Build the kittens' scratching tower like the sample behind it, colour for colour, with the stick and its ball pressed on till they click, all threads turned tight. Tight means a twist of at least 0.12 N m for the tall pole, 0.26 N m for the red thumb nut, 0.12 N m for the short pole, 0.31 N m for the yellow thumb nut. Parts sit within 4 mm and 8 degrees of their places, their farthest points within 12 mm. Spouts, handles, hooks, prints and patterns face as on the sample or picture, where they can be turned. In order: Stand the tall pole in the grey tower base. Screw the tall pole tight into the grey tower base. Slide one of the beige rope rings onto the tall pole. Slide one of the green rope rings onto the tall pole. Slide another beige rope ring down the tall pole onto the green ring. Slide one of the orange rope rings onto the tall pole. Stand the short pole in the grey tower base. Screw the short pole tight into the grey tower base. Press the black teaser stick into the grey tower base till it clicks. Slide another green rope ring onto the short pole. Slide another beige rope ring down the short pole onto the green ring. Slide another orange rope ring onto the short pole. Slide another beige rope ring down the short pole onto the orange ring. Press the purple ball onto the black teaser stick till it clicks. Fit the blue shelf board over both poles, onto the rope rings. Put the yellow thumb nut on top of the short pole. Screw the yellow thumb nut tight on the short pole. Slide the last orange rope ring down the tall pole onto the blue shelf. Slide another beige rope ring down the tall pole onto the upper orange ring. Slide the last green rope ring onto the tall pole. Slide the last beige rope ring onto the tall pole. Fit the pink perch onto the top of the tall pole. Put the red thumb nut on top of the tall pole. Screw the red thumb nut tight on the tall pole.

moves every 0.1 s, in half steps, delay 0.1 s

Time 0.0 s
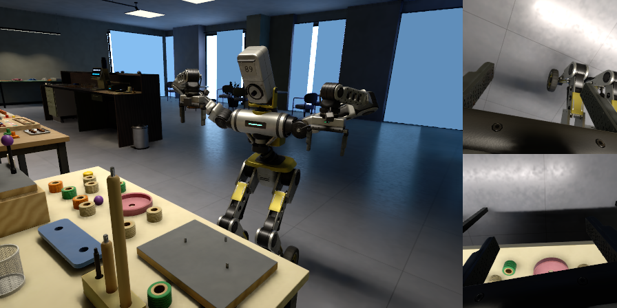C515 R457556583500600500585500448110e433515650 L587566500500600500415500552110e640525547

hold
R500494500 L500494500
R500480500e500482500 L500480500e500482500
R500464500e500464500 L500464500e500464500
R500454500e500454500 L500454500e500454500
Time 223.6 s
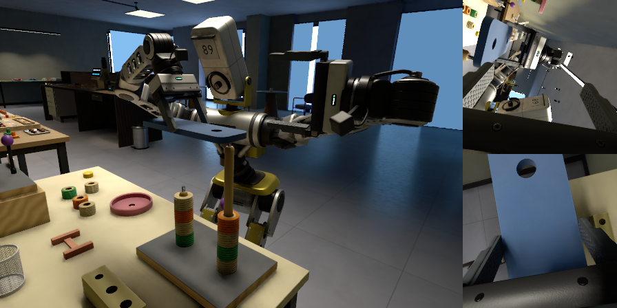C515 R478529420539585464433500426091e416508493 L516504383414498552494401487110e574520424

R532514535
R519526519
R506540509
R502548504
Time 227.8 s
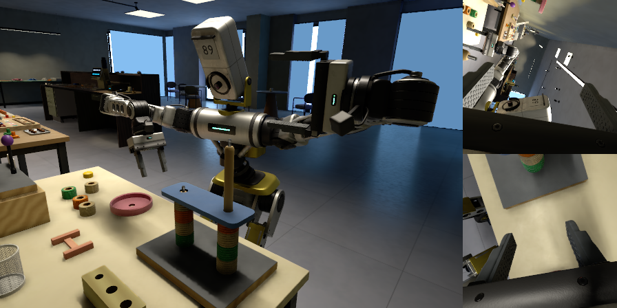C515 R436579474527592472426501433064e379532548 L516504383415498552494401487110e574520424

R423528581508504505500
R420528582508504505500
R420528582508504505500
R420528582508506505500
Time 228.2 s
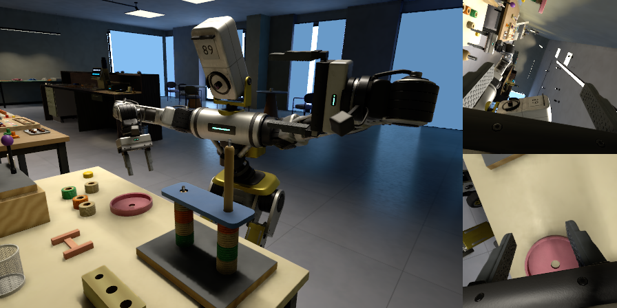C515 R420585491523594475424502435064e382542572 L516504383415498552494401487110e574520424

R420526582507506507500
R422526583507504507500
R420528582508504505500e552534564
R420528582508504505500e550530553
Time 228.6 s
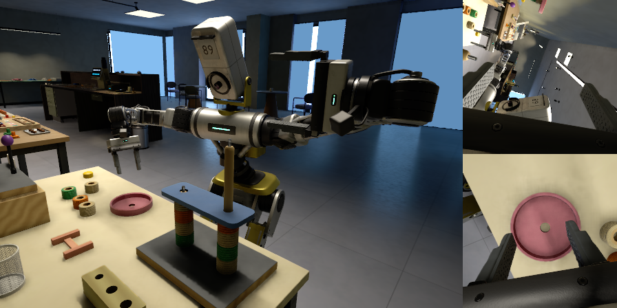C515 R403591509519596479421502438064e393550591 L516504383414498552494401487110e574520424

R420526582506506506500e549524543
R419526584507506507500e545518538
R420526582508504505500e536512530
R420528582508504505500e528506523
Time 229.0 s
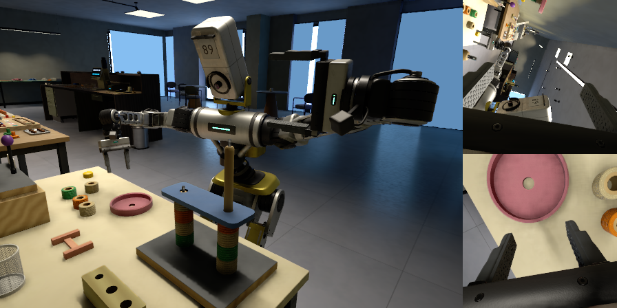C515 R386596526515597483419502442064e404556602 L516504383415498552494401487110e574520424

R420526582508504505500e521504516
R420526582507506507500e515502510
R420526582506506506500e510502506
R420526582506504506500
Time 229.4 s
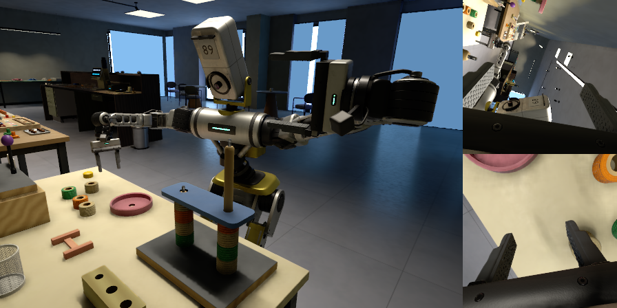C515 R367603546510599488417502445064e410557606 L516504383415498552494401487110e574520424

R422526583508504505500
R420524582508506505500e490494494
R421524580507506507500e483494489
R419526579507504507500e481496485
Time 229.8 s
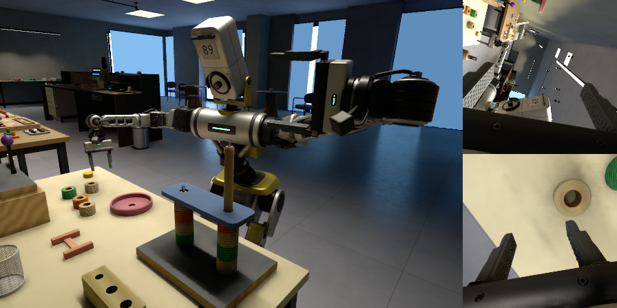C515 R353607562508599492415502448064e409556606 L516504383414498552494401487110e574520424

R421526580507504507500e471492479
R419524579507504507500e463488472
R422524579507504507500e462492467
R431520568506504506500
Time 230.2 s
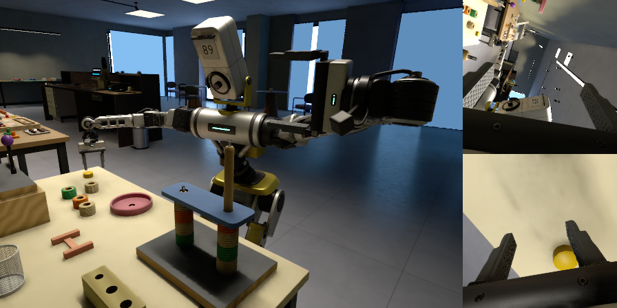C515 R336613579504600496413501450064e403555601 L516504383414498552494401487110e574520424

R444518555505504503500
R460512536505502503500
R473506521
R486502510
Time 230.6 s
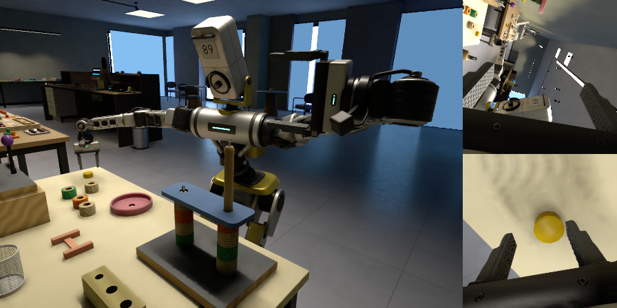C515 R324617591502600499412501453064e395552593 L516504383414498552494401487110e574520424

hold
hold
R498498499
hold
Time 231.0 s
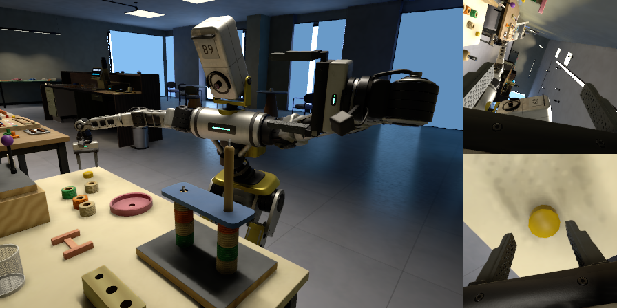C515 R323617593501600500412501453064e394552592 L516504383414498552494401487110e574520424

hold
hold
R498512499
R495526497501500503500
R493538496
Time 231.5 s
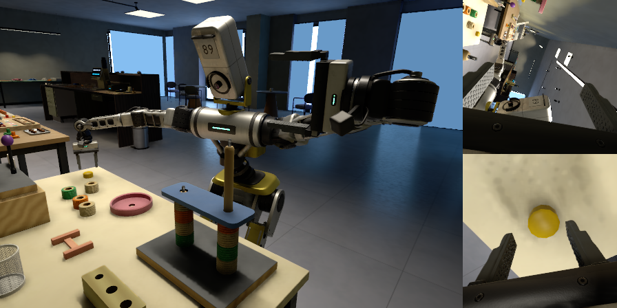C515 R322619592501600500412500452064e393552591 L516504383414498552494401487110e574520424

R495544497
R497536498
R497524501
R499512502
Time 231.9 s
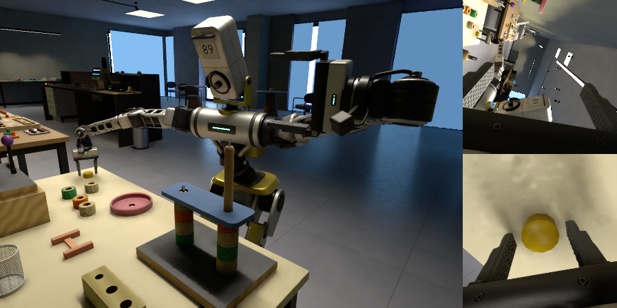C515 R321626592500600500412500453064e391552588 L516504383414498552494401487110e574520424

hold
hold
R501500498500500500460
R501500498500500500460
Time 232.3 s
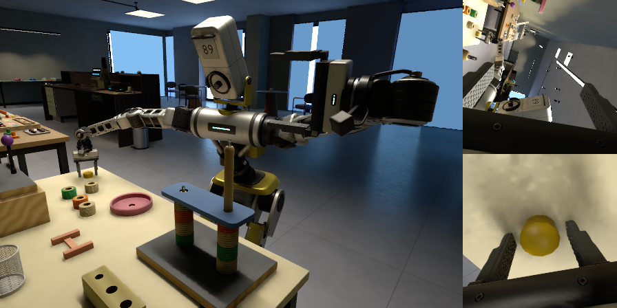C515 R321628592500600500412500453064e390551587 L516504383414498552494401487110e574520424

R500500500500500500460
R500500500500500500490
R500500500500500500490
R500500500500500500490
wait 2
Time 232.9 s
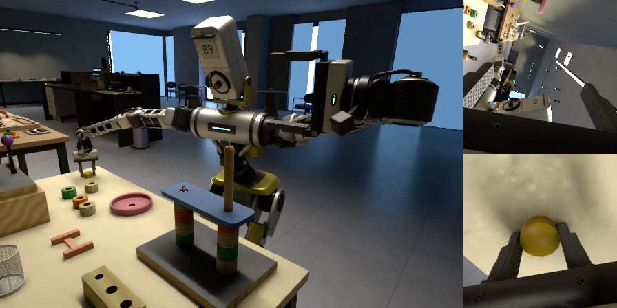C515 R321628592500600500412500453045e390551587 L516504383414498552494401487110e574520424

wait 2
R500488500
R502472497
R513456487500496500500
R524444473500490500500
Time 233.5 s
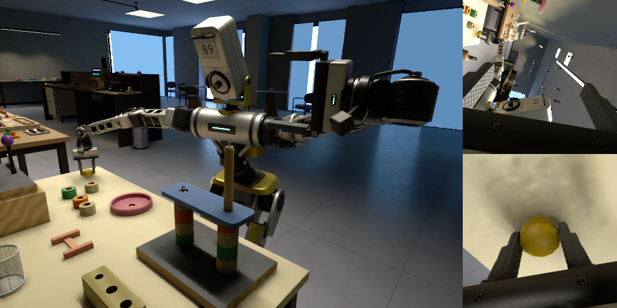C515 R322624591500600500412500452045e391552589 L516504383414498552494401487110e574520424

R539444456500482500500
R555452440500476500500
R565460427500472500500
R569464421499470497500e532508527
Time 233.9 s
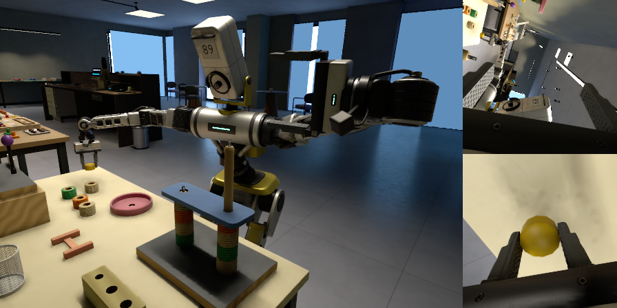C515 R333612579498600500422499438045e402552601 L516504383414498552494401487110e574520424

R571466417499468497500
R571466417499468497500
R573468418499468497500
R571468417499470497500e502504501
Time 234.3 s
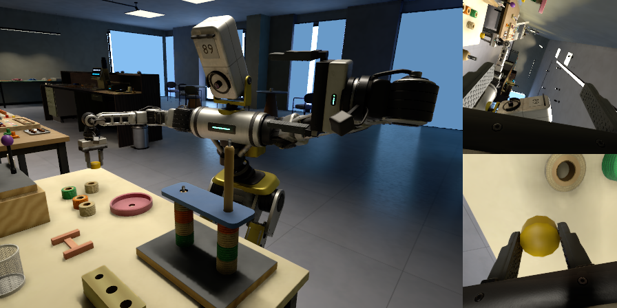C515 R348604562499600501438500421045e406552604 L516504383414498552494401487110e574520424

R573468418499470497500
R571466417498468499500
R572466416498468499500
R572466416499468497500e472498477
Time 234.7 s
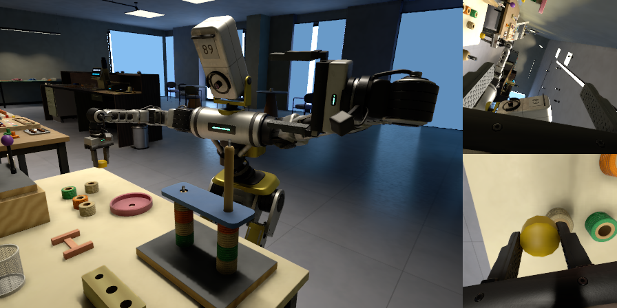C515 R361597547498600501455500411045e406552604 L516504383414498552494401487110e574520424

R571466417499468497500e466498471
R570466419499468497500e460492463
R571466417499470497500e453484451
R571470417499470497500
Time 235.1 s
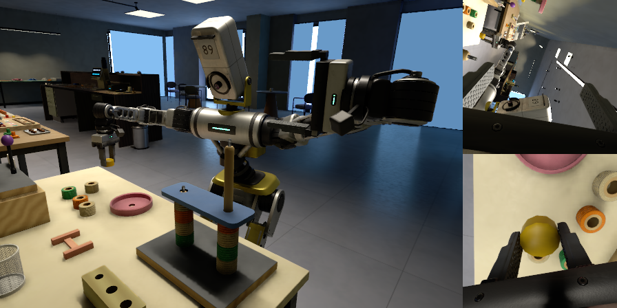C515 R377590529499600500477500403045e399551598 L516504383414498552494401487110e574520424

R572472420499468497500
R572474420498468499500
R571476417500470500500
R572480416500470500500
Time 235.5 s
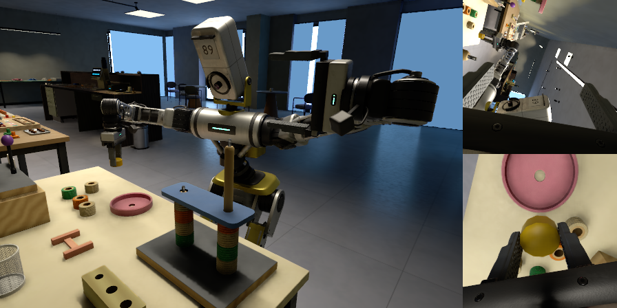C515 R392584512499600500500500400045e388546584 L516504383414498552494401487110e574520424

R574482417498470499500
R573484418499470497500e472462390
R571486417499468497500e482460387
R572488416500468500500e490462385
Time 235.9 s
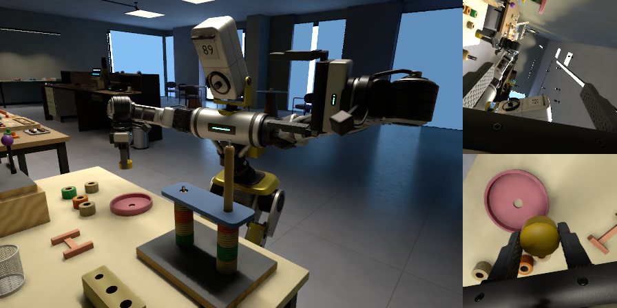C515 R408580494499600501523501403045e379539561 L516504383414498552494401487110e574520424

R574490417500470500500
R574488417498470499500
R574488417498470499500
R574490417498470499500
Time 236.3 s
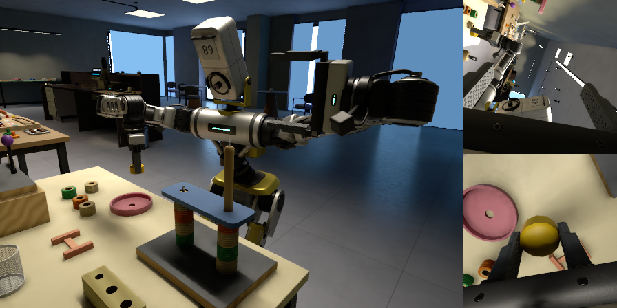C515 R424578476500600501544501410045e380532535 L516504383414498552494401487110e574520424

R572490416500468500500
R572490416500468500500e551480397
R574488417498470499500
R573488418498470499500
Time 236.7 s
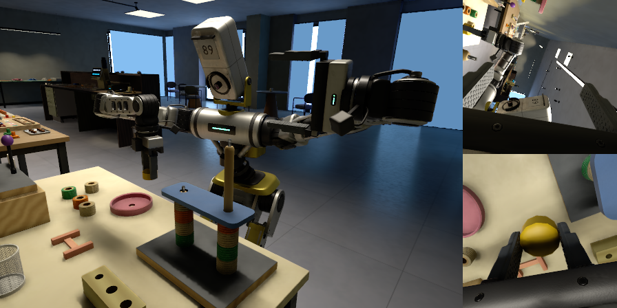C515 R440575458499600501564501423045e388528511 L516504383414498552494401487110e574520424

R571490417498468499500
R570490419497470501500
R561490430499474502500
R548492443500480500500
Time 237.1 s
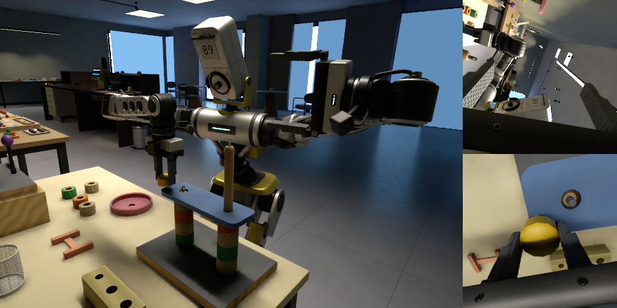C515 R455573440499600501579501439045e403527493 L516504383414498552494401487110e574520424

R532494461498486499500
R519498477498490499500
R509498489
hold
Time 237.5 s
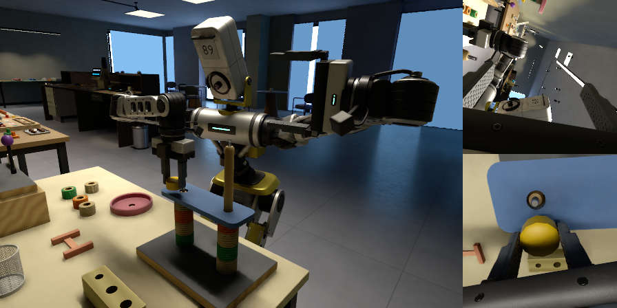C515 R462572433500600500585500448045e413526485 L516504383414498552494401487110e574520424

hold
hold
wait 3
R505500508
R510500518
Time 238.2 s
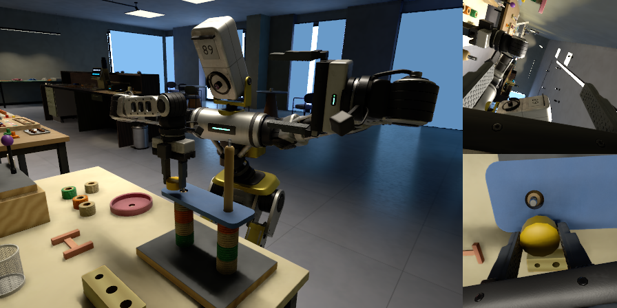C515 R462572433500600500585500447045e413526485 L516504383414498552494401487110e574520424

R516498527
R517498530
R515502526
R512506519
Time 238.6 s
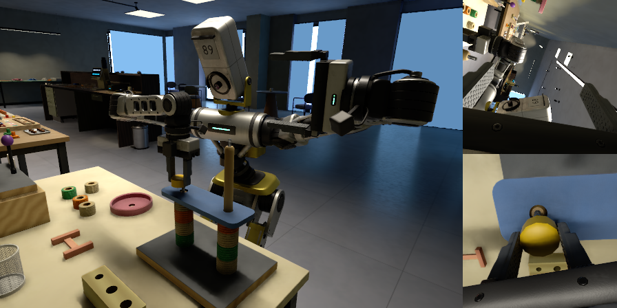C515 R465572438500600500585500447045e412526486 L516504383414498552494401487110e574520424

R508508510
R503508502
R500506500
hold
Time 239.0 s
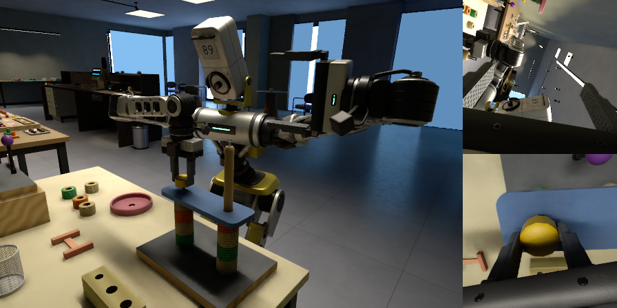C515 R466574440500600500585500447045e411527486 L516504383414498552494401487110e574520424

hold
R500502500
hold
R500504500
R500506500
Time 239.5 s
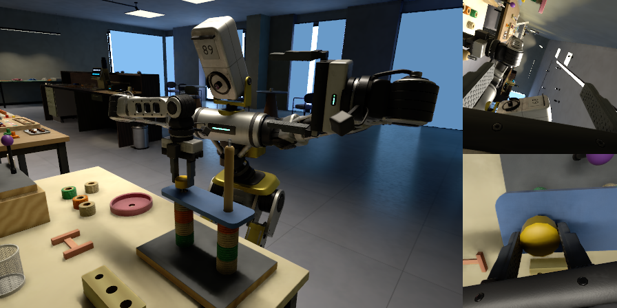C515 R466574440500600500585500447045e411527486 L516504383414498552494401487110e574520424

R500508500
R500508500
hold
hold
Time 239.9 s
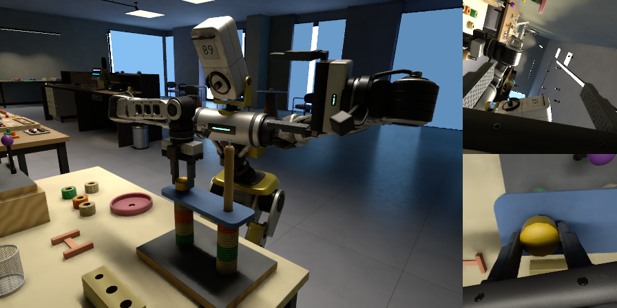C515 R466575440500600500585500447045e411527486 L516504383414498552494401487110e574520424

hold
R500504500
R500508500499508502500
R498506499499546502500e501490503
R498502499500586500500
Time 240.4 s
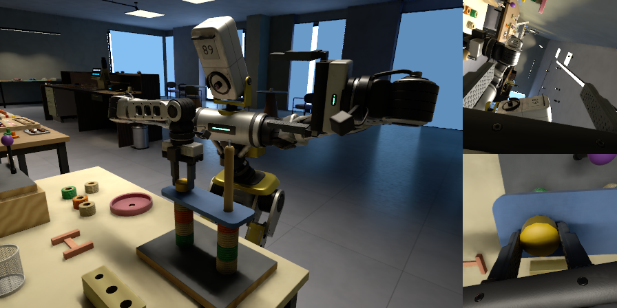C515 R467576440500600500584500446045e411528486 L516504383414498552494401487110e574520424

R498502499500608500500
R498502499500612500500
R498502499500612500500
R498502499500610500500e506476506
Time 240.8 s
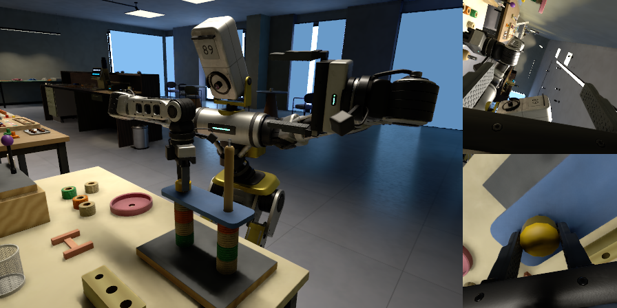C515 R466576440500600500527500404045e411525487 L516504383414498552494401487110e574520424

R498502499500610500500
R498502499500612500500
R497502501500612500500
R497502501500612500500
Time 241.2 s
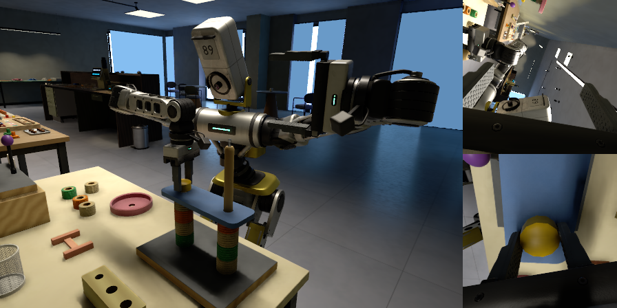C515 R466576440500600500440500420045e413519488 L516504383414498552494401487110e574520424

R498502499500612500500
R500502500500612500500
R500502500499612502500e509472508
R500502500499610502500
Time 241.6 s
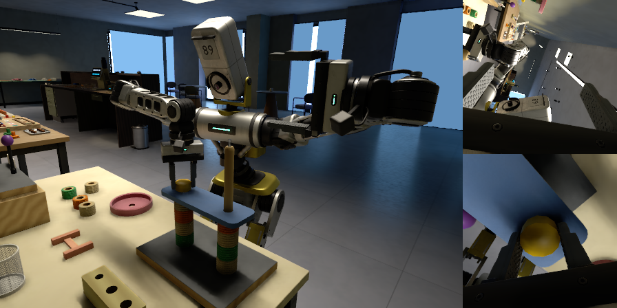C515 R466577440500600500402500481045e414516489 L516504383414498552494401487110e574520424

R498500499500610500500
R498500499500612500500
R500500500499612502500e517468511
R500500500499612502500
